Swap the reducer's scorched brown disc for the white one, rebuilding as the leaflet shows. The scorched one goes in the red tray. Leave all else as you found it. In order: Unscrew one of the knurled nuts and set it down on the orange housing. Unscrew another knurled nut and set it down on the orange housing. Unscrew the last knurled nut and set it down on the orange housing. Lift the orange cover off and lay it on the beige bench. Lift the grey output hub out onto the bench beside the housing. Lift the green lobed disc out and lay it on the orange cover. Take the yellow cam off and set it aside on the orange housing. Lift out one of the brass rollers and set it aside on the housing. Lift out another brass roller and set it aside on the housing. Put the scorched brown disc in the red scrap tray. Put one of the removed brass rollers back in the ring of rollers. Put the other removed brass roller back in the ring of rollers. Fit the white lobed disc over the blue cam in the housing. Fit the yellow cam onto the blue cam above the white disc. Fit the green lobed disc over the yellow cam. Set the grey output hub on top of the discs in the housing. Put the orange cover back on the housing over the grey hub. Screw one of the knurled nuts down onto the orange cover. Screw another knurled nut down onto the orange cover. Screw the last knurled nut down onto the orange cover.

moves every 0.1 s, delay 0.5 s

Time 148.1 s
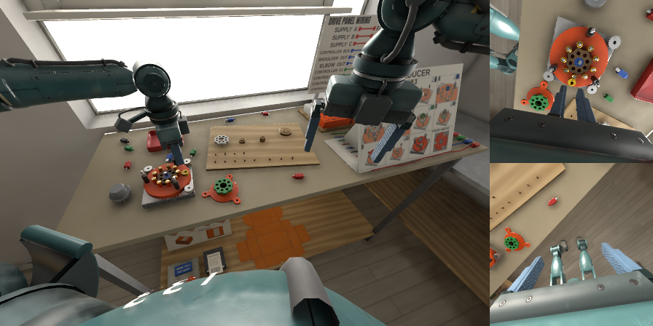C543 R546557314500600499596500473110e607511270 L457584342501600501458500591019e392524301

L496505494500480500500e497502496
L497508496500486500500
L499512497500493500500
L499514499
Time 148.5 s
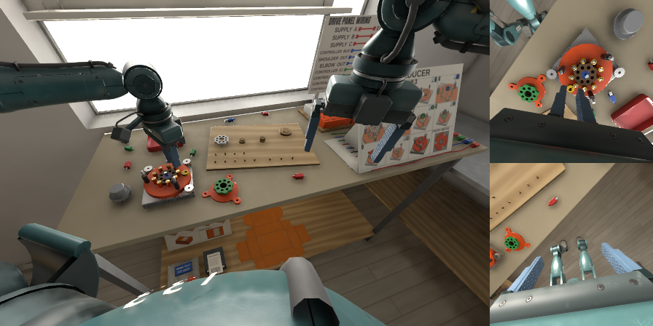C543 R546557314500600499596500473110e607511270 L454584338501600501420500560019e389524298

L500509500
L500503500
hold
hold
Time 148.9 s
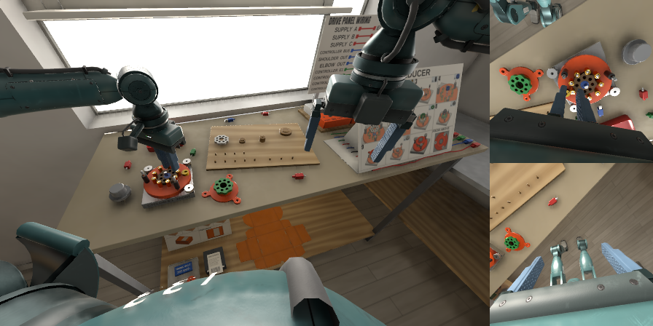C543 R546556314500600499596500473110e607511270 L453587336501600501409500541019e388526297

hold
L500504500
L500507500
L500508500
L500508500
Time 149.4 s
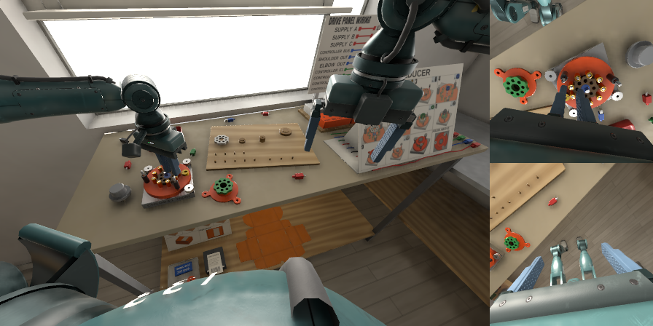C543 R546557314500600499596500473110e607511270 L453589336501600501409500541019e388526297

L500510500
L500512500
L500508500
hold
hold
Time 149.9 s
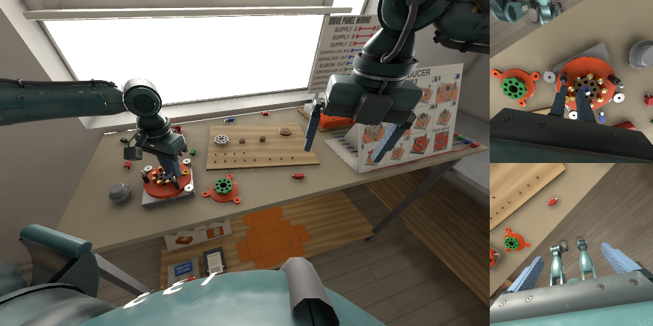C543 R546557314500600499596500473110e607511270 L453592336501600501409500541019e388527297

L500500500500500500490
hold
hold
L500500500500500500497
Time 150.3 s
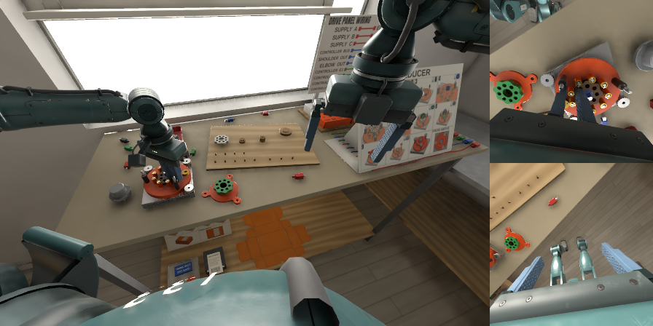C543 R546557314500600499596500473110e607511270 L453596336501600501409500541019e388528298

hold
L500500500500500500497
hold
hold
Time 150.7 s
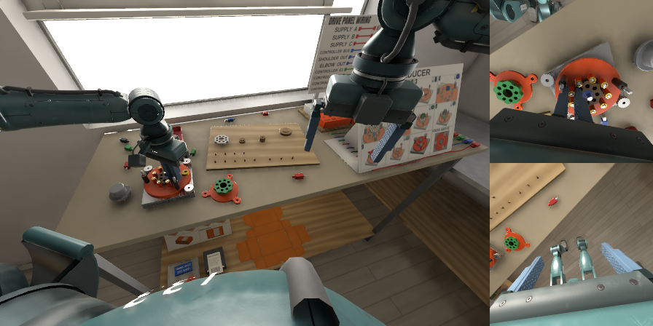C543 R546557314500600499596500473110e607511270 L453596336501600501409500541011e388528298

L500493500
L500485500
L500478500
L499476499
L496478497
L491482494
L484489489
L479497485
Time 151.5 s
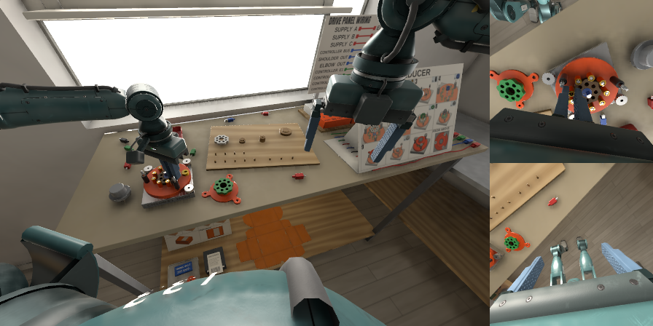C543 R546557314500600499596500473110e607511270 L453592336501600501409500541011e388527297

L478502484
L480504485
L486508490
L492513495
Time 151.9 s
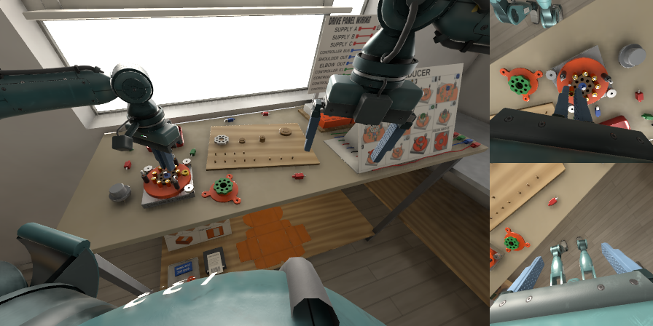C543 R546557314500600499596500473110e607511270 L450583334501600501409500541011e384528292

L497515498
L499515499
L501515499
L501516500
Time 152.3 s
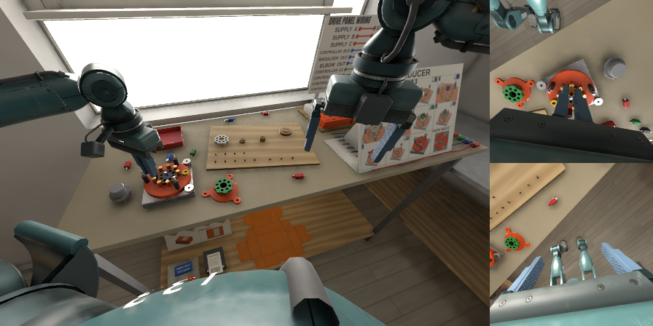C543 R546557314500600499596500473110e607511270 L441584328501600501409500541011e378534283

L500515500
L499513500500500500508
L500507500
hold
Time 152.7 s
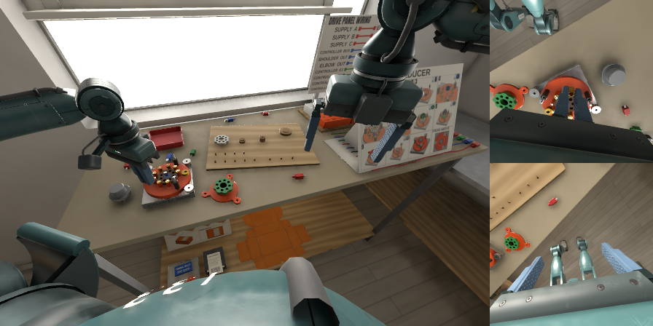C543 R546557314500600499596500473110e607511270 L439590327501600501409500541011e378536283

hold
hold
hold
L500492500
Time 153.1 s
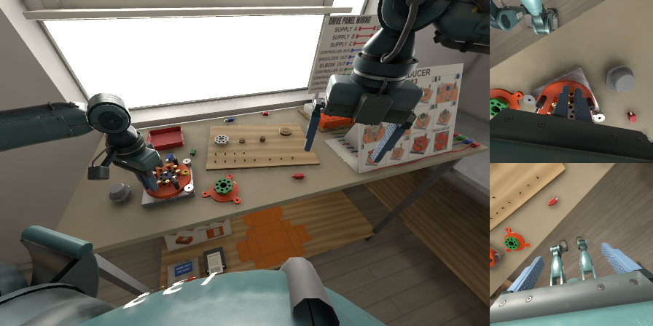C543 R546557314500600499596500473110e607511270 L439596327501600501409500541018e378536283

L500484500
L500478500
L500474501500498500500
L503474505499490500500
L505477511499481500500e507486511
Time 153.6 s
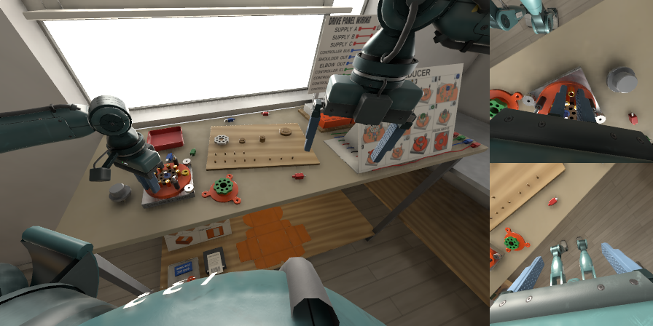C543 R546557314500600499596500473110e607511270 L439595327501600501409500541019e378536283

L508486517500467500500e511482515
L510494521500456500500e513485518
L512499523500451500500e514489520
L512501524500450500500e516487520
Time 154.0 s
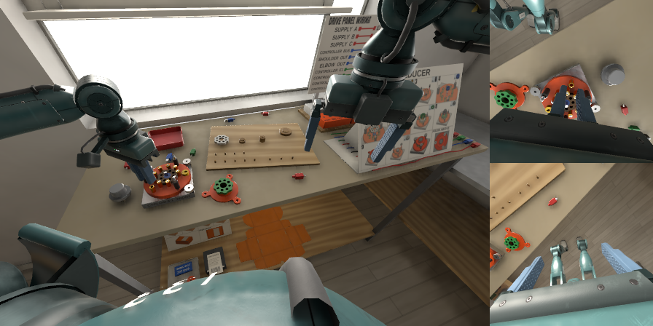C543 R546556314500600499596500473110e607511270 L440584328501600501406500535019e378534284

L511502523500451500500
L510503521500453500500
L508511517500465500500
L506518511501479500500
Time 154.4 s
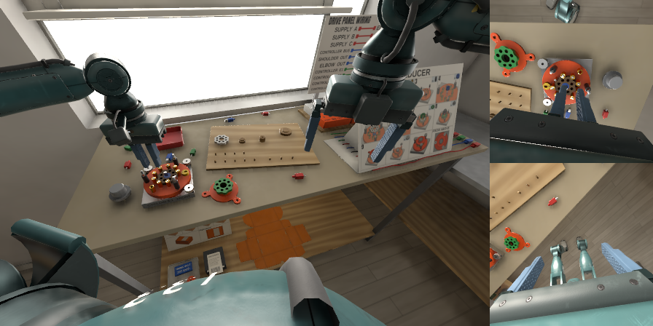C543 R546557314500600499596500473110e607511270 L444580336501600500403501476019e383528291

L503519506501491500500
L501515502
L500509500
hold
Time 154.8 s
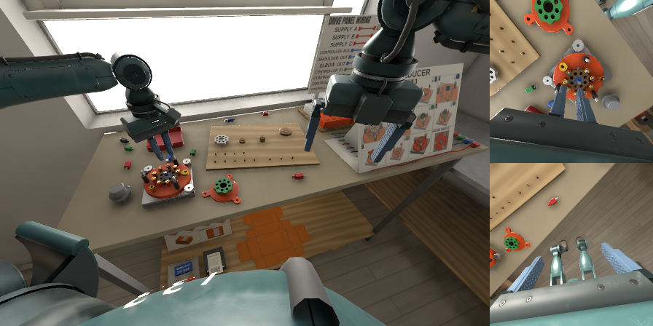C543 R546557314500600499596500473110e607511270 L449583345501600500438500422019e390524298

hold
hold
hold
L500504500
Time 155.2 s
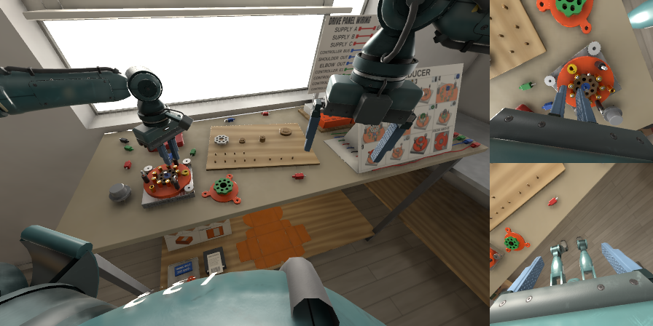C543 R546557314500600499596500473110e607511270 L450589347501600501444501417019e391526300

L500508500
L500509500
L501508500
L501510500
L500512500e501499501
L500508500
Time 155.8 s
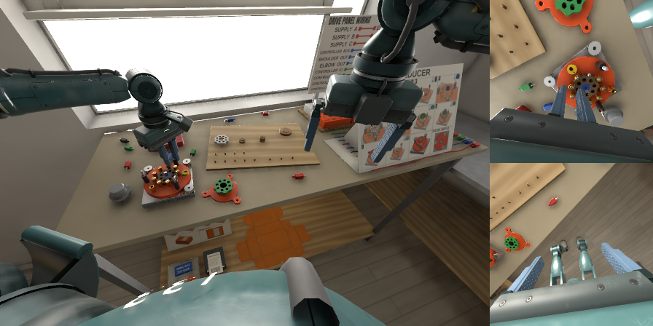C543 R546557314500600499596500473110e607511270 L450590347501600501444501417019e391526300

L500502500
hold
L500500500500500500490
hold
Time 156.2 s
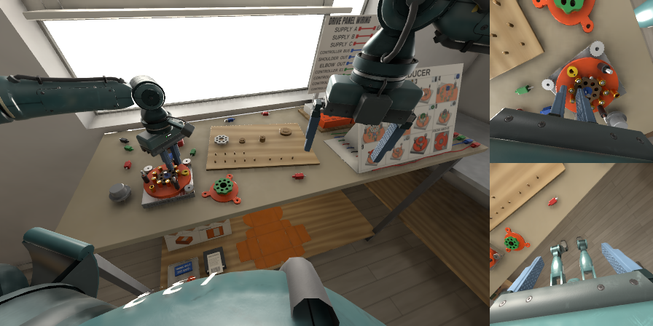C543 R546557314500600499596500473110e607511270 L450595347500600501444501417019e391527301

hold
hold
L500500500500500500497
L500500500500500500497
hold
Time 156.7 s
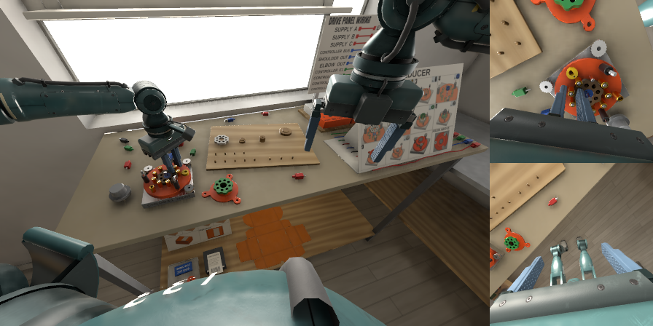C543 R546556314500600499596500473110e607511270 L450596347500600501444501417014e391527301

hold
L500492500
L500484500
L500478500
L499476500
L494478500
L488482500
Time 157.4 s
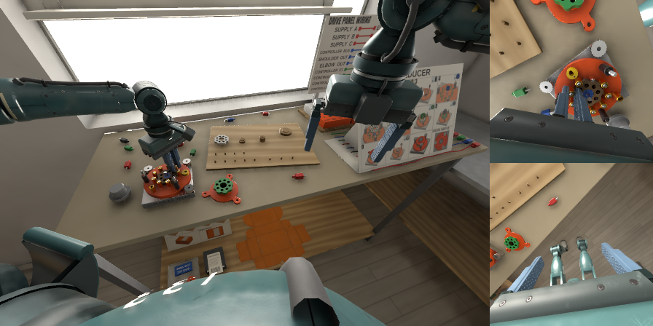C543 R546556314500600499596500473110e607511270 L450595347500600500444501417011e391526301

L480490501
L474497501
L473501501
L475503500
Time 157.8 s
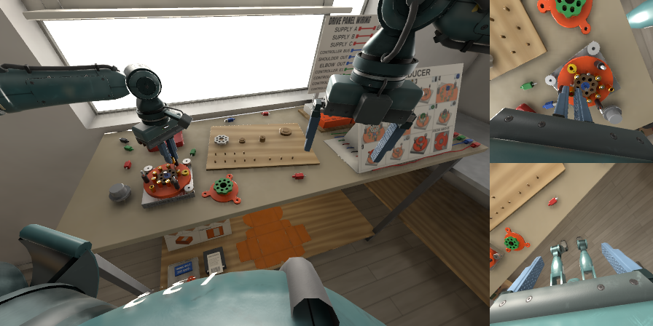C543 R546556314500600499596500473110e607511270 L449585347501600501444501417011e390525299

L483509500
L491513500
L496515500
L499516500e500500500
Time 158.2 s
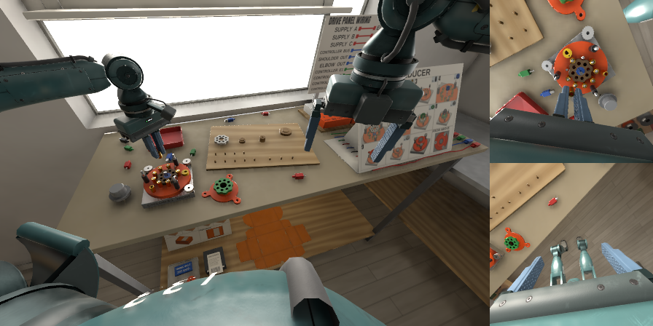C543 R546556314500600499596500473110e607511270 L439583347501600501444501417011e385528293

L500516500
L501515500
L500515500
L500512500500500500508
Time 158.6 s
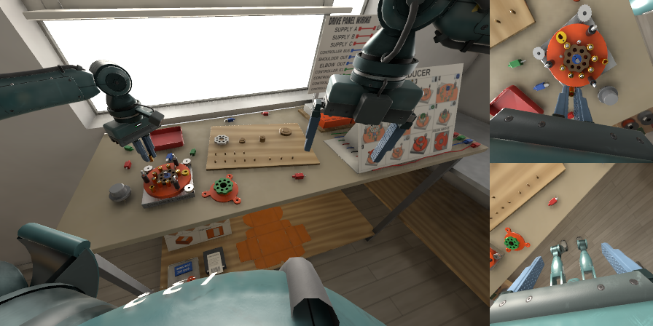C543 R546556314500600499596500473110e607511270 L434587347501600501444501417011e383530291

L500507500
hold
hold
hold
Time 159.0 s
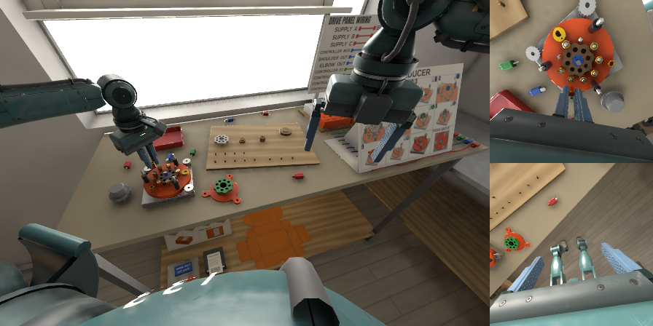C543 R546556314500600499596500473110e607511270 L434594347500600501444501417011e383531291

hold
L500492500
L500484500
L500477500
L501475500500501500540
L503477499500507500540
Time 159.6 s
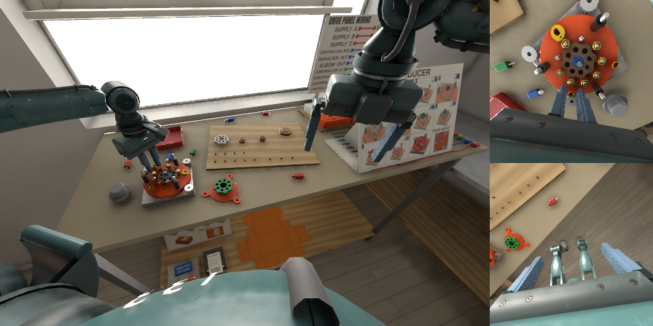C543 R546556314500600499596500473110e607511270 L434596347500600500444501417019e383531292

L506481498500516500540
L508488498500527500532
L508495497499537500500
L509499496499542500500
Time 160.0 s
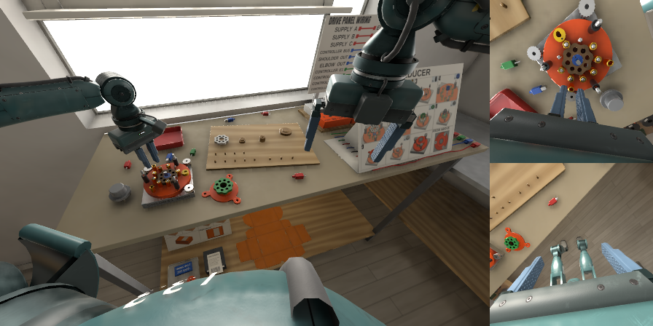C543 R546556314500600499596500473110e607511270 L434588347501600501444501417019e383530291

L511499497500543500500
L512500496500545500500e504496505
L512500496500547500500e504496505
L512500496500548500500e503497504
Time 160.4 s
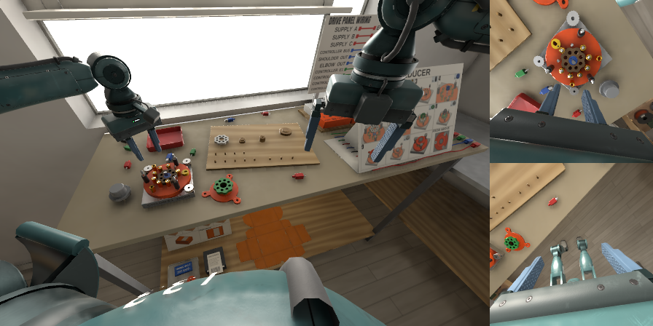C543 R546556314500600499596500473110e607511270 L436581346501600501421501438050e384529292

L512500496500547500500e504498505
L512500496500546500500e505496505
L511500496500545499500
L510501497500543499500
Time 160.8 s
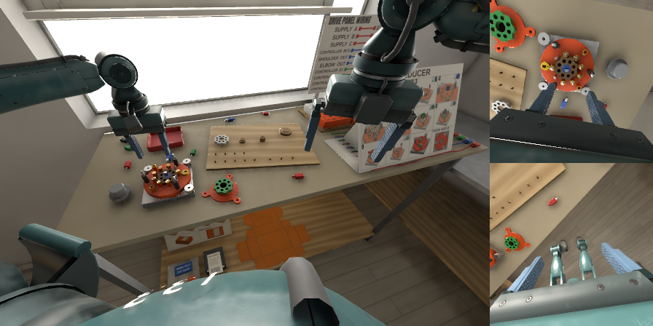C543 R546557314500600499596500473110e607511270 L441582344500600500400500500060e385528294

L509503498500540500500
L508509497500531500500
L507515497500520500500
L504517499500510500500
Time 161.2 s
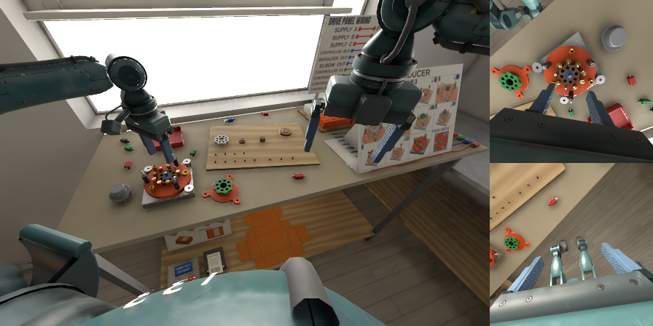C543 R546557314500600499596500473110e607511270 L446581343500600500424500565060e387527296

L501515500
L500513500
L499510500
L500505500
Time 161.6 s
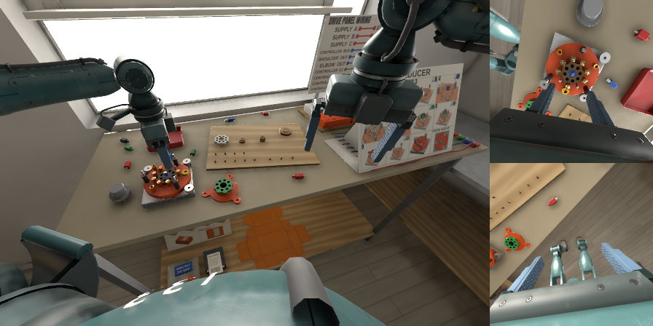C543 R546556314500600499596500473110e607511270 L450584341500600500467500594060e388528298

L500501500
L500500500
hold
hold
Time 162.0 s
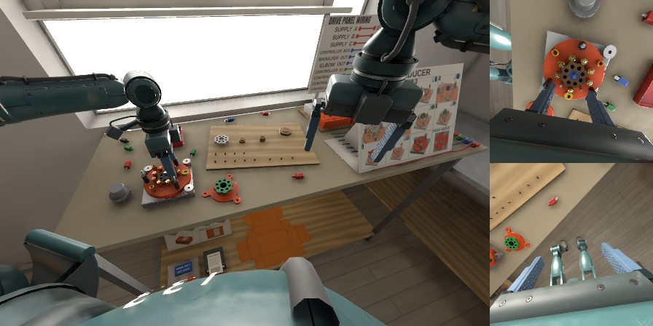C543 R546556314500600499596500473110e607511270 L451590341500600500473500596060e389530298

L500502500
L499504500
L499508499e499499499
L499513499
L500513500
L500511500
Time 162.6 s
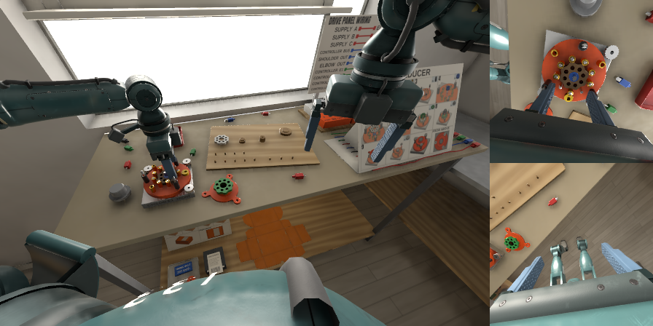C543 R546556314500600499596500473110e607511270 L451591341500600500472500596060e389530298

L500508500
L499504500
hold
L500500500
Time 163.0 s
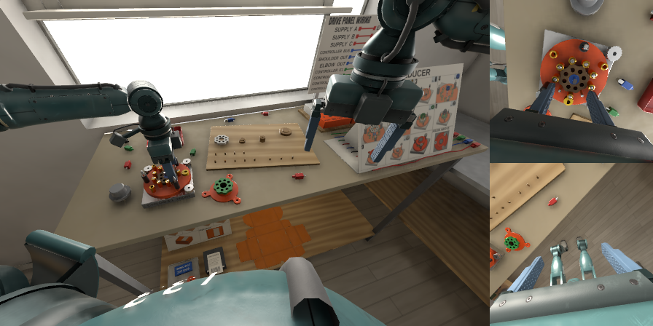C543 R546556314500600499596500473110e607511270 L451596341500600500472500596060e389530299

hold
hold
hold
hold
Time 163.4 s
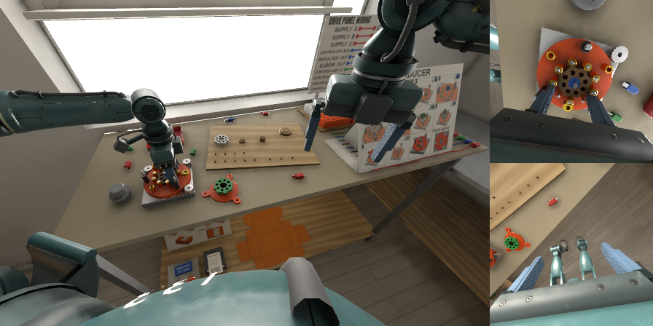C543 R546556314500600499596500473110e607511270 L450598341500600500472500596060e389531299

L499500499
hold
L499500500500500500492
hold
L499500500
L499500500500500500496
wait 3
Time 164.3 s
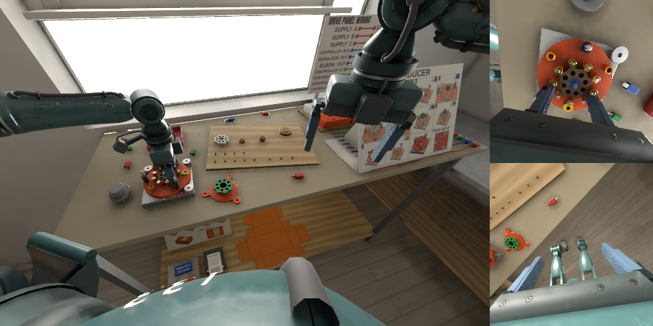C543 R546556314500600499596500473110e607511270 L450598341500600500472500596055e388531299

hold
hold
hold
hold
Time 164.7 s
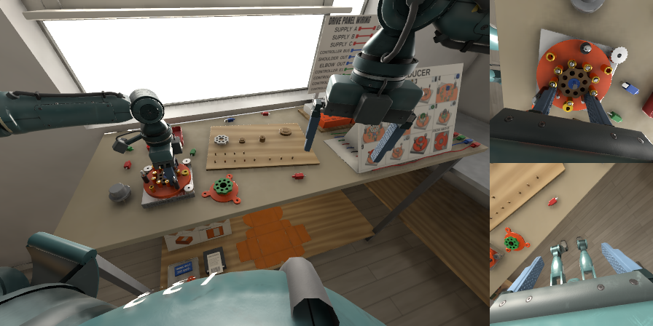C543 R546556314500600499596500473110e607511270 L450598341500600500473500596054e388531298

L500499500
L500494500
L500489500
L500487500
L500485500
L500477500
L499469501
L496463507500503500500
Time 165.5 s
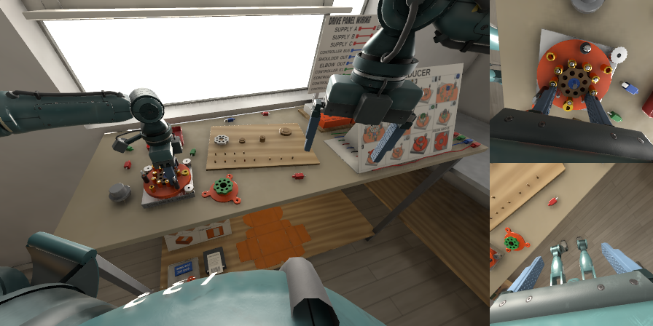C543 R546556314500600499596500473110e607511270 L450597341501600500472500596054e388531298

L492461516500507500500
L487472528500518500500e507488505
L481486538500529500500
L478495544500533500500
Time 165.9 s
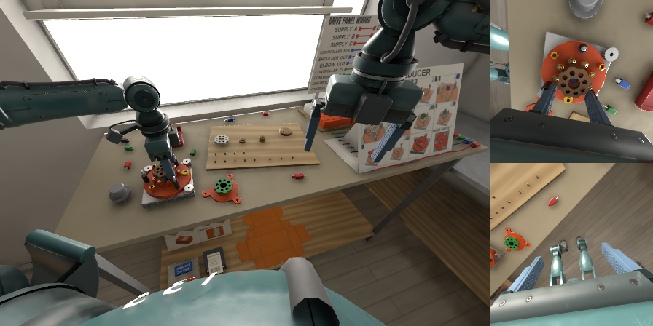C543 R546556314500600499596500473110e607511270 L450588341500600501472500596054e388529297

L477500544500532501500
L477501544501531501500
L478501545501531500500
L477501545501531500500
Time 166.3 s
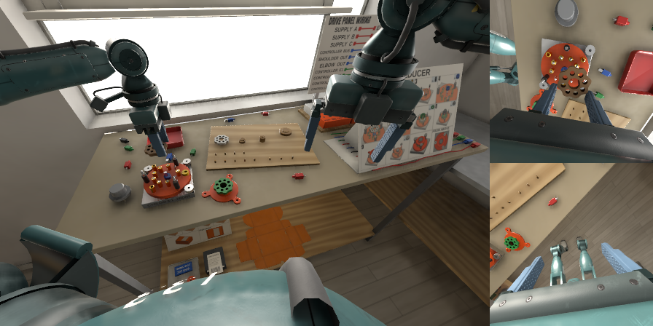C543 R546557314500600499596500473110e607511270 L446574350501600500492500600054e390525299

L477503544501531501500
L479509540501530501500e529502521
L483516535501527501500
L488525524501517500500
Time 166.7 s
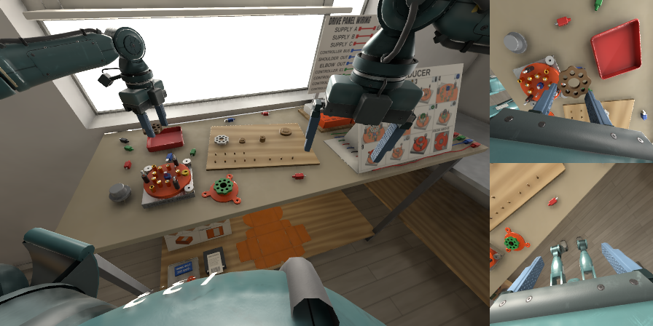C543 R546557314500600499596500473110e607511270 L436573369501600499539500592054e397525306

L493531513
L497529506501501501500
L499523502
L500516500
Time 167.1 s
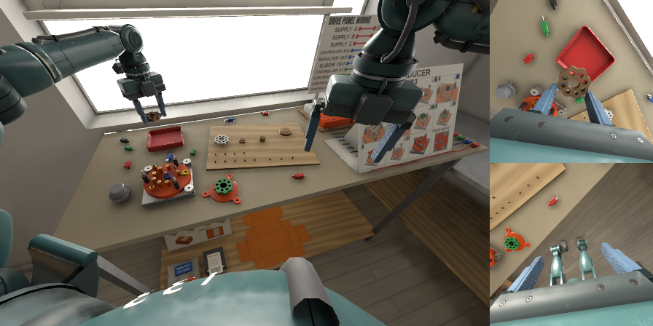C543 R546557314500600499596500473110e607511270 L428576387501600499575500566054e410526315

L500511499
L500506499
L500502500
hold
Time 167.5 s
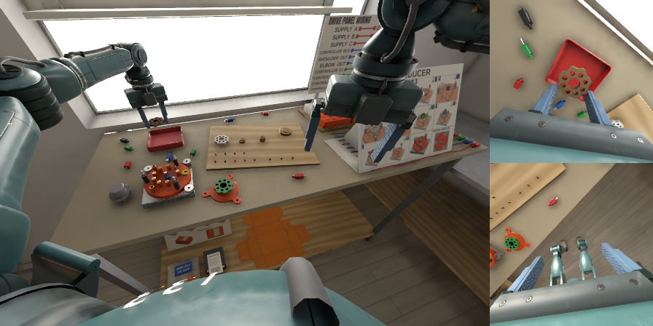C543 R546556314500600499596500473110e607511270 L425587392501600500582500558054e413532318

hold
L503508500
L505517500
L505521500
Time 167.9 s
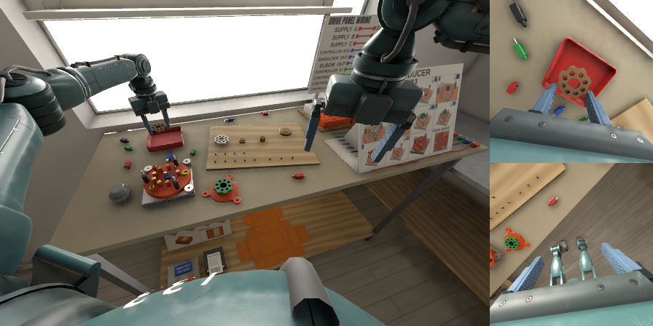C543 R546557314500600499596500473110e607511270 L425591392500600500582499558054e412534318

L504521500
L503520500
L501517501e503504500
L500510501
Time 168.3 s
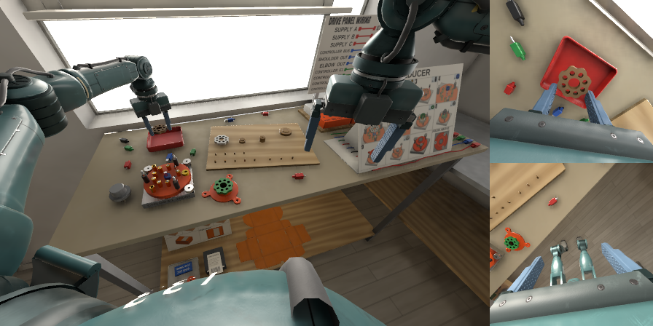C543 R546557314500600499596500473110e607511270 L426595392500600500582500558054e413535318

hold
L500500499
hold
hold
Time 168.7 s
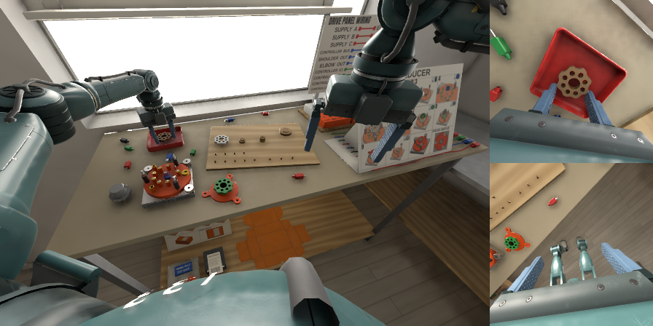C543 R546556314500600499596500473110e607511270 L428604392500600500582500558054e414539319

L500500500
L500502500
L500504500
L500505500
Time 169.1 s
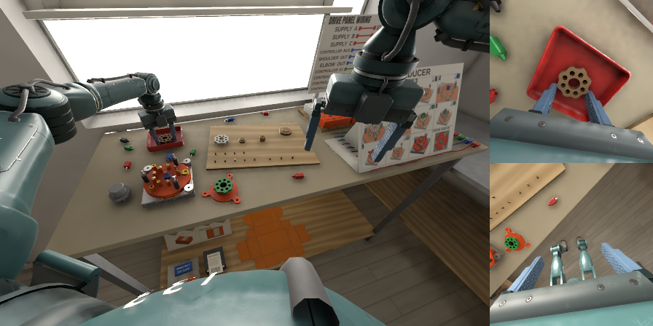C543 R546556314500600499596500473110e607511270 L428604392500600500582499558054e414538319

L500506500
L500500500
hold
hold
hold
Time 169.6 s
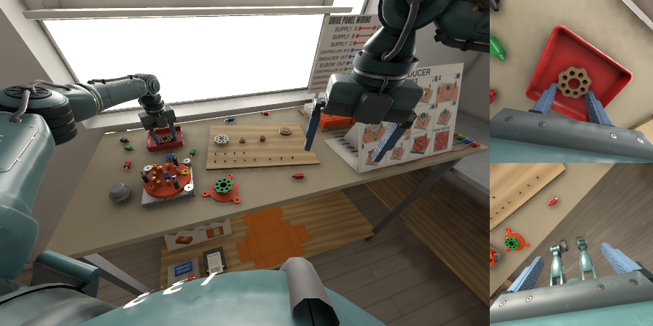C543 R546556314500600499596500473110e607511270 L428605393501600500581499558054e414539319

hold
hold
L500500500500500500510
L500500500500500500508
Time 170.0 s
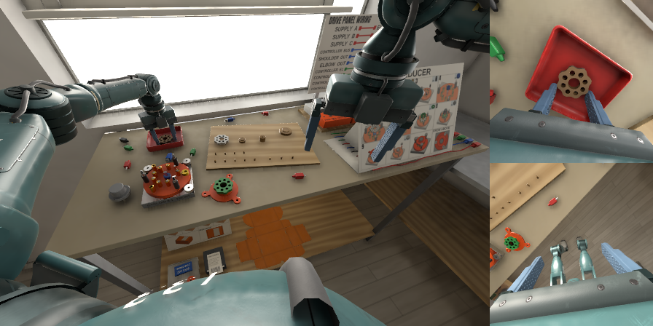C543 R546556314500600499596500473110e607511270 L428605393501600500582499558054e414539319

hold
hold
L500492500
L500478500
L500463500
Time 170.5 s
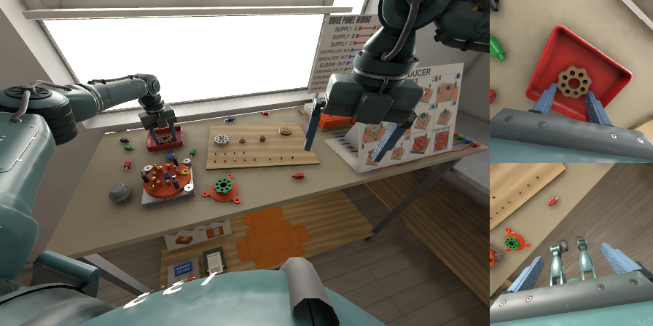C543 R546556314500600499596500473110e607511270 L428605393500600500582499558062e414539319

L500453500
L501449495500499500460
L502452487500498500460e488474489
L504463474500495500460e475479481
